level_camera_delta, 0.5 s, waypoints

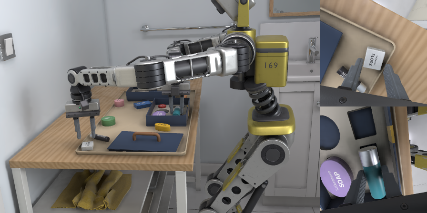R 44 485 1424, 0 100 1, 99 0 -13, 29. L -282 478 1194, 0 100 0, -100 0 -7, 39. Base. Camera 534, -2 31 95, 100 5 0

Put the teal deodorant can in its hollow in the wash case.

R500509502500500500495 L499514500500500500513 B500500500
